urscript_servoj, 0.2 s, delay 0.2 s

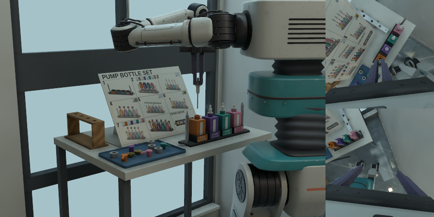R joints 150 47 -111 115 -45 97 -117, 315 -199 421, 0 0 -100, 0 -100 0, 128. L joints 77 66 -63 134 -92 98 48, 368 240 240, 19 -6 -98, -31 -95 0, 11. Torso joints 392. Base. Camera -1169 563 465, 97 -12 -21, -12 -99 0
servoj([2.6127, 0.8246, -1.9329, 2.0051, -0.7786, 1.6998, -2.0385]) # right
rq_move(0) # right
servoj([1.3490, 1.1436, -1.0927, 2.3365, -1.5973, 1.7040, 0.8429]) # left
rq_move(232) # left
set_torso([0.392])
set_base([0.000, 0.000, 0.0000])

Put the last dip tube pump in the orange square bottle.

servoj([1.3233, 1.1520, -1.1057, 2.3421, -1.6269, 1.6817, 0.8372]) # left
rq_move(255) # left
set_base([0.000, 0.000, -0.0001])
